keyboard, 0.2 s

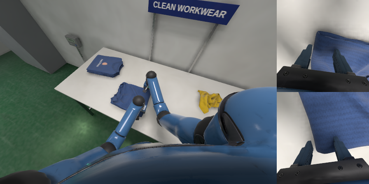R 97 751 508, 1 100 4, -93 0 37, 56. L 19 750 322, 7 99 15, -93 1 38, 56. Base. Head -15 56. Camera 1615, 0 83 56, 100 0 0

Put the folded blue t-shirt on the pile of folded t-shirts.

R> d2 f11 s1 L> f11
